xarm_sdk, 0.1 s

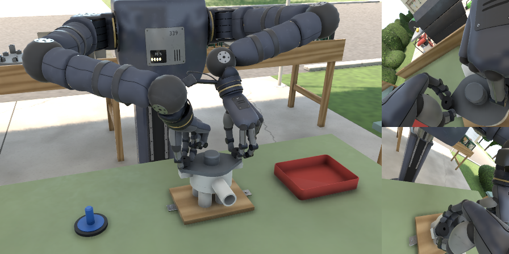R 512 -49 135, 1 0 -100, -76 65 -1, 28, tips 14 25 124, 24 68 125, 7 68 125, -10 43 56, -22 42 51. L 507 87 134, 0 0 -100, -97 -24 0, 27, tips 17 -25 124, 24 -67 126, 5 -67 125, -10 -43 56, -22 -42 51. Base. Camera 1221 -243 558, -87 26 -42, 28 96 0
right.set_servo_cartesian([511.8, -49.5, 134.9, -179.5, 0.1, -130.2])
right.set_gripper_position(244)
right.move_thumb(14.5, 25.1, 124.0)
right.move_index(24.4, 67.8, 124.7)
right.move_middle(6.7, 67.6, 125.4)
right.move_ring(-10.2, 42.8, 56.1)
right.move_little(-21.7, 41.5, 51.1)
left.set_servo_cartesian([507.0, 86.5, 134.3, 179.8, 0.2, -76.0])
left.set_gripper_position(241)
left.move_thumb(16.9, -24.5, 124.2)
left.move_index(24.2, -66.8, 126.0)
left.move_middle(5.5, -66.6, 124.7)
left.move_ring(-9.8, -42.6, 55.8)
left.move_little(-22.1, -41.7, 50.7)
base.move(0.0, 0.0, 0.0)

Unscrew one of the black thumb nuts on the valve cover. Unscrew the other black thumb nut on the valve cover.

right.set_servo_cartesian([511.4, -49.7, 135.0, -179.5, 0.0, -156.6])
right.set_gripper_position(281)
right.move_thumb(14.9, 23.5, 123.9)
right.move_index(24.4, 69.6, 124.7)
right.move_middle(6.6, 70.0, 125.8)
right.move_ring(-10.3, 42.4, 57.1)
right.move_little(-21.0, 40.8, 51.2)
left.set_servo_cartesian([506.5, 86.4, 135.2, 179.8, 0.0, -102.4])
left.set_gripper_position(311)
left.move_thumb(15.9, -21.8, 124.2)
left.move_index(23.7, -71.6, 125.1)
left.move_middle(5.5, -70.3, 125.2)
left.move_ring(-9.8, -40.0, 60.4)
left.move_little(-21.6, -40.2, 53.7)
base.move(-0.1, 0.0, 0.0)
